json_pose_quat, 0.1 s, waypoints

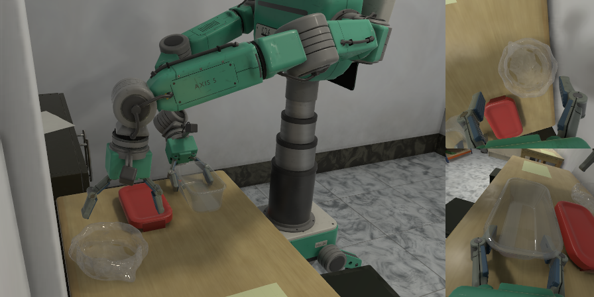R 482 263 17, 1 87 -50, 100 -1 0, 78. L 695 466 98, 14 0 -99, 99 -1 14, 116. Base. Camera 816 1172 543, -38 -83 -40, -92 40 3
{"right": {"position": [0.482, 0.263, 0.017], "rotation": [0.352, -0.615, -0.608, -0.358], "gripper": 0.078}, "left": {"position": [0.695, 0.466, 0.098], "rotation": [0.048, 0.710, 0.701, 0.050], "gripper": 0.116}, "base": [0.000, 0.000, 0.000]}

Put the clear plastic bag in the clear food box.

{"right": {"position": [0.482, 0.262, 0.017], "rotation": [0.350, -0.614, -0.612, -0.354], "gripper": 0.069}, "left": {"position": [0.695, 0.466, 0.078], "rotation": [0.047, 0.710, 0.701, 0.050]}, "base": [0.000, 0.001, -0.001]}
